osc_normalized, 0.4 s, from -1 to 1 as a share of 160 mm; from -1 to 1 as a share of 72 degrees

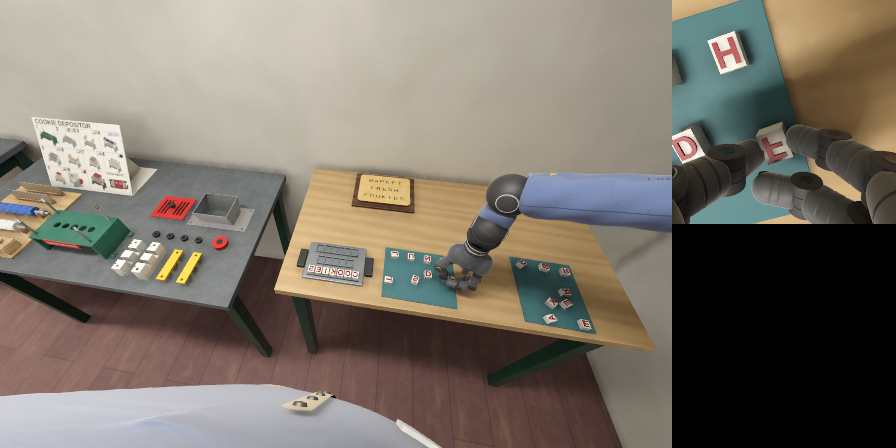R 631 -182 38, 0 -1 -100, -17 -98 1, 3, tips 0 -26 177, 15 10 176, -15 -11 160. Base. Camera 130 20 801, 60 22 -77, 34 -94 -1

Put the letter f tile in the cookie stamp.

[-0.016, 0.172, 0.236, 0.002, -0.002, -0.213, 1.00, 0.000, 0.000, 0.000, 0.000, 0.000, 0.000, 0.000, 0.000, 0.000, 0.000, 0.000, 0.000]
